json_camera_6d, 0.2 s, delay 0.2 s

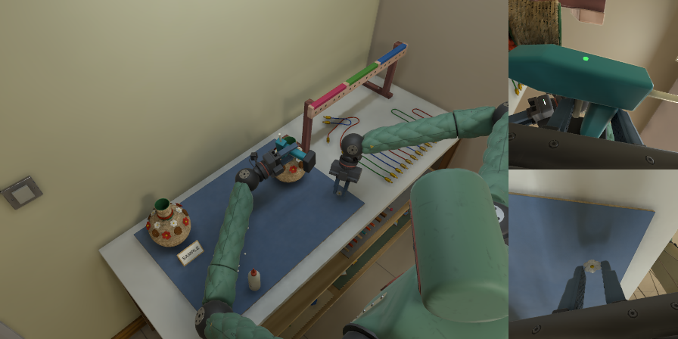R 336 88 1556, -13 85 51, 89 33 -33, 24. L 149 -71 1458, 84 -53 13, -16 -47 -87, 46. Base. Camera 2083, -4 -66 -75
{"right": {"position": [0.336, 0.088, 1.556], "rotation": [0.446, -0.410, 0.796, 0.885, 0.332, -0.326], "gripper": 0.024}, "left": {"position": [0.149, -0.071, 1.458], "rotation": [-0.518, -0.708, 0.481, -0.164, -0.469, -0.868], "gripper": 0.046}, "base": [0.000, 0.000, 0.000]}

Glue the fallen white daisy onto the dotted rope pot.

{"right": {"position": [0.335, 0.088, 1.555], "rotation": [0.447, -0.412, 0.794, 0.885, 0.330, -0.328], "gripper": 0.024}, "left": {"position": [0.147, -0.072, 1.447], "rotation": [-0.517, -0.705, 0.485, -0.158, -0.478, -0.864], "gripper": 0.045}, "base": [0.000, 0.000, 0.000]}
